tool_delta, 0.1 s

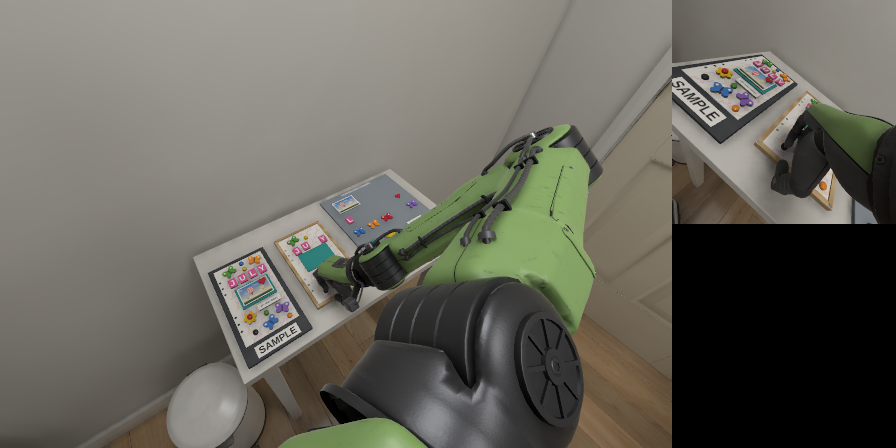R -9 617 328, -3 100 -7, -73 2 69, 12, tips 17 28 106, 18 66 108, 7 43 74, -10 40 66. Base. Head -51 48. Camera 625, 0 75 67, 100 0 0

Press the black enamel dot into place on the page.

R501514502498505494501i500500499m500500500r500500500 B500500500 E501500
